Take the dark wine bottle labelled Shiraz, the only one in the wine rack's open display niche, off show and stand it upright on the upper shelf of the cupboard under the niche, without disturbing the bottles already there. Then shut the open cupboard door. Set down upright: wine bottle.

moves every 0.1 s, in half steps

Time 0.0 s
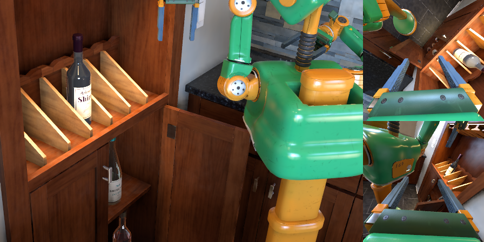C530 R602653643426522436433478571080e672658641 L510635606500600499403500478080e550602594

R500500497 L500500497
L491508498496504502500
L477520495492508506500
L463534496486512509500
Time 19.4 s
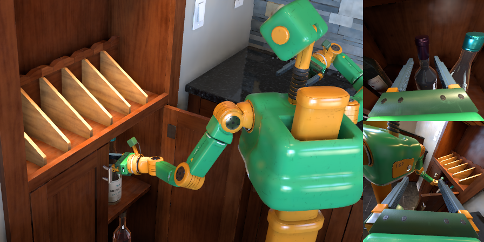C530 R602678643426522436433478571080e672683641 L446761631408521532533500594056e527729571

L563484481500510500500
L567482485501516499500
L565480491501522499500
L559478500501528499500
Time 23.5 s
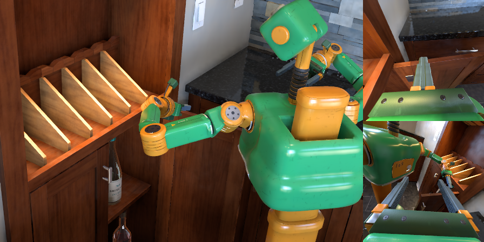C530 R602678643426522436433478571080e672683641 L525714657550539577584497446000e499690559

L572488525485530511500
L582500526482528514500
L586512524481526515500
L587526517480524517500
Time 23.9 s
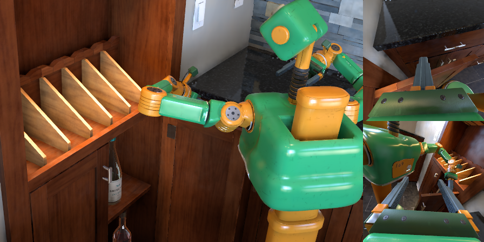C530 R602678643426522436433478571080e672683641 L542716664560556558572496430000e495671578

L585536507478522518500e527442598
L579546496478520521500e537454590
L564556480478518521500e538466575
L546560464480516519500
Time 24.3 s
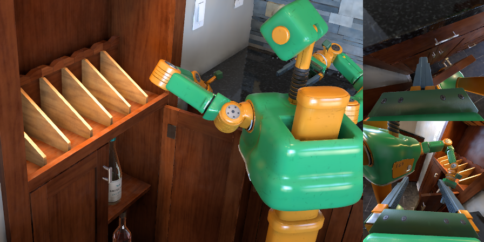C530 R602678643426522436433478571080e672683641 L559726662557573538561493421000e503660598

L528546458482514516500
L512528457484514515500
L501514457487512515500
L494506456488510513500
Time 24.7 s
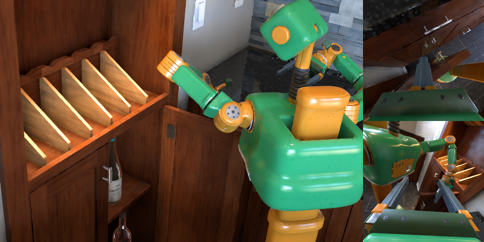C530 R602678643426522436433478571080e672683640 L561732655551582525555491417000e508655603

L483504447488510513500
L474502439487510515500
L462502428487510518500
L449502422487510520500
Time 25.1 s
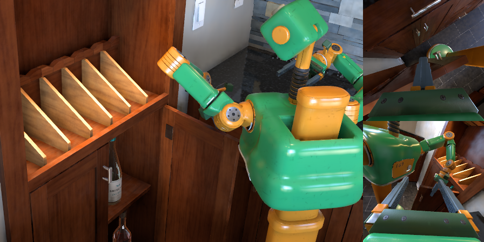C530 R602678643426521436433478571080e672683640 L556733642543590513550488414000e508650598

L437502421488510522500e486488450
L424502426493508523500
L412502436497504521500
L405502449501502520500
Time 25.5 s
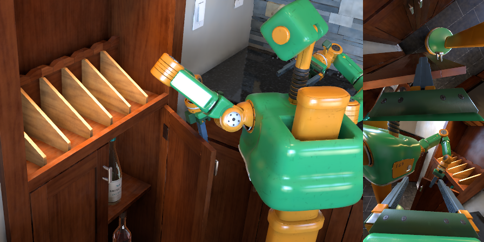C530 R602678643426521436433478571080e672683640 L538733625528596506547492412000e504649583

L406502464506502517500
L412502475512502514500
L418502480516500515500e511496437
L418502483519498517500
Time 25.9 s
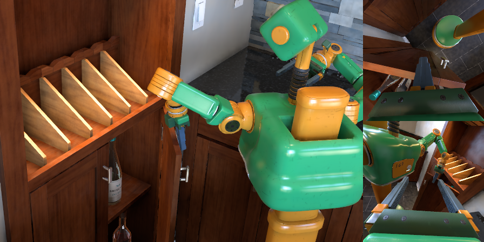C530 R602678643426521436433478571080e672683641 L519734620518597517546507412000e503652566

L419502486524498519500
L415502490526498519500
L413500494525498520500
L416500500525498520500
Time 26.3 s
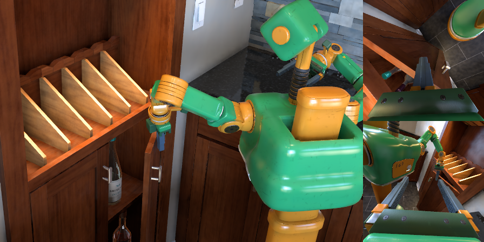C530 R602678643426521436433478571080e672683641 L501734618505594535545529416000e508651555

L422500505522498520500
L431498508519496517500
L441496509516496515500
L449496508512498514500
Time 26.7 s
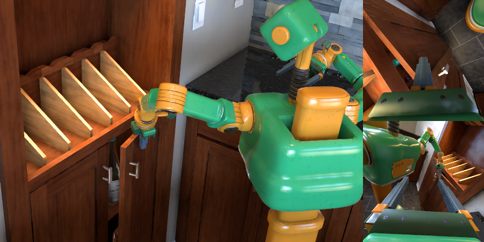C530 R602678643426522436433478571080e672683641 L486734620493588548542546422000e508654551

L461496508509498511500
L469496504509498508500
L482498502
hold
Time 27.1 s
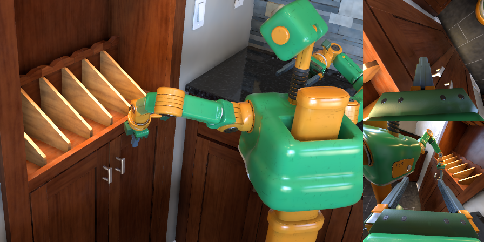C530 R602678643426522436433478571080e672683641 L481734621489585552541551424000e507657550

hold
hold
L501498499
L504498496500500500540
L521502476500502500540
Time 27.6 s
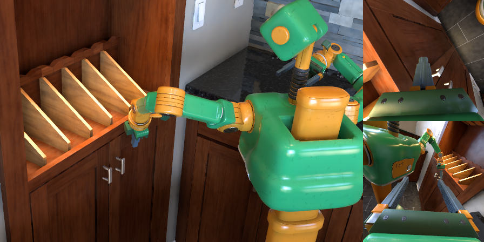C530 R602678643426522436433478571080e672683641 L481734620489585551541551424010e508656550

L539506457500502497540
L547506451498502496540
L544506454498502496540
L527504473498502496500
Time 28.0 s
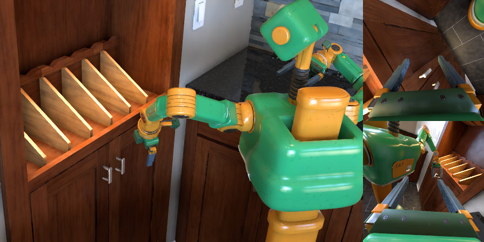C530 R602678643426522436433478571080e672683641 L490735610491585551541550424080e514653543

L511502491
hold
hold
L501500499
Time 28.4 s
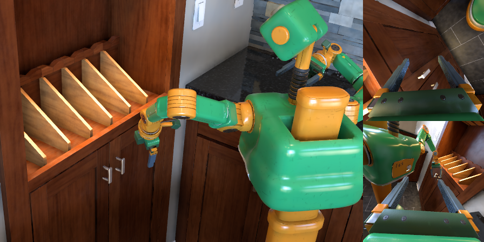C530 R602678643426522436433478571080e672683641 L491735610492586551541549423080e515654543

hold
hold
hold
hold
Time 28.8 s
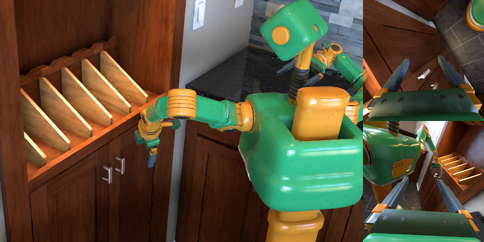C530 R602678643426522436433478571080e672683641 L491735610492586551541549423080e515654543

hold
hold
hold
hold
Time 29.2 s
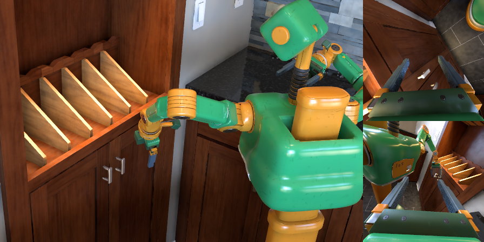C530 R602678643426522436433478571080e672683641 L491735610492586551541549423080e515654543

done
